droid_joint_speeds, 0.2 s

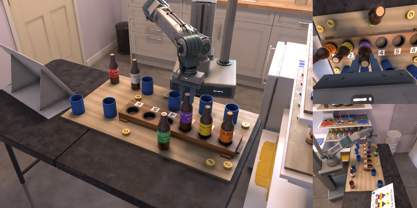R joints -135 -47 -102 90 -46 82 53, 583 11 192, 0 0 -100, -29 -96 0, 28. Torso joints 547. Base. Camera 1541 107 851, -79 -18 -58, -22 98 -1

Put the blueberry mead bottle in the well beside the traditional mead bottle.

[0.00, -0.04, -0.04, 0.08, -0.05, -0.09, 0.03, 1.00, 0.000, 0.000, 0.000, 0.00]
